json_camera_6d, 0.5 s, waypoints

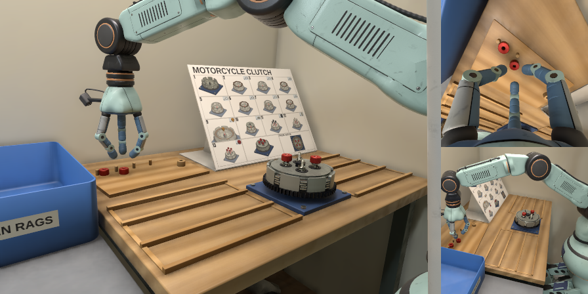R -227 9 735, -4 97 24, 66 -15 73, 31, tips 0 -23 146, 20 11 147, -20 12 147. Base. Camera 258, 4 -97 -24
{"arm": {"position": [-0.227, 0.009, 0.735], "rotation": [-0.746, -0.187, 0.639, 0.665, -0.153, 0.731], "gripper": 0.031, "thumb": [0.000, -0.023, 0.146], "index": [0.020, 0.011, 0.147], "middle": [-0.020, 0.012, 0.147]}, "base": [0.000, 0.000, 0.000]}

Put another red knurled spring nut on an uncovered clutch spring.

{"arm": {"position": [-0.228, 0.050, 0.744], "rotation": [-0.746, -0.178, 0.641, 0.665, -0.153, 0.731], "gripper": 0.031, "thumb": [0.000, -0.023, 0.147], "index": [0.021, 0.011, 0.147], "middle": [-0.020, 0.012, 0.147]}, "base": [0.000, 0.000, 0.000]}
